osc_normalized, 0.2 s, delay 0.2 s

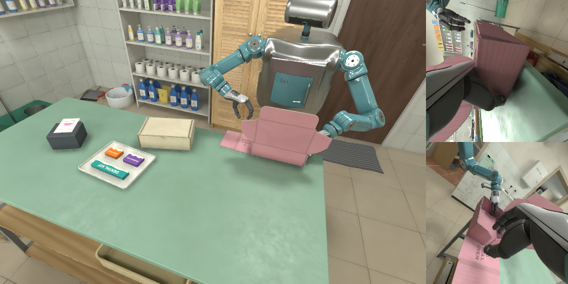R 482 -168 898, 6 34 -94, 16 93 34, 39, tips 15 20 125, 21 74 125, 4 74 125. L 553 143 808, 62 -2 -78, -7 99 -9, 4, tips 15 -38 123, 21 -57 124, 4 -59 124. Base. Camera 1382 25 1465, -73 -28 -63, -38 92 3

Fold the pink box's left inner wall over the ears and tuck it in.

[0.000, 0.000, 0.000, 0.000, 0.000, 0.000, 0.18, 0.000, 0.000, 0.000, 0.000, 0.000, 0.000, 0.000, 0.000, 0.000, -0.006, -0.001, -0.021, -0.002, -0.050, 0.000, 1.00, 0.000, 0.000, 0.000, 0.000, 0.000, 0.000, 0.000, 0.000, 0.000, 0.000, 0.000, 0.000]
